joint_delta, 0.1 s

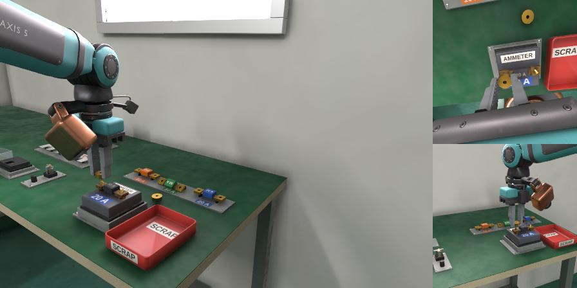R joints -1 2 105 0 74 -167, 663 6 99, 0 0 -100, -21 -98 0, 23. Camera 163 -385 359, 92 24 -31, 27 -96 4

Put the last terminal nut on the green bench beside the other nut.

R506518479500504557477
